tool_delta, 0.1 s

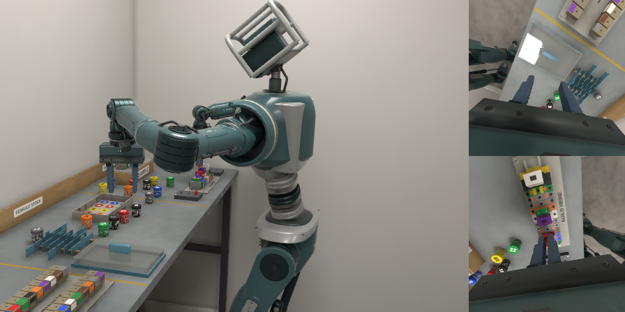R -125 474 1885, 0 100 -2, 98 0 -20, 6. L -281 378 1190, 1 100 -1, -100 1 -8, 50. Base. Camera 1457, 1 23 97, 100 -4 0

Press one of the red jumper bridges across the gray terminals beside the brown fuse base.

R510502518500501500494 L500500500 B500500500
